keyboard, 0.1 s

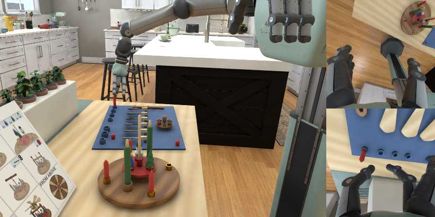R -231 376 1284, -19 97 -13, 32 -7 -94, 26, tips 0 -23 145, 23 102 129, 0 21 147, -23 102 129. L 153 14 439, 0 100 0, -27 0 96, 126, tips 0 76 145, 23 -74 147, 0 -74 147, -23 -74 147. Base. Camera 493, 1 34 94, 100 -3 0

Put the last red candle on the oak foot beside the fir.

R> a3 f1 w12 e3
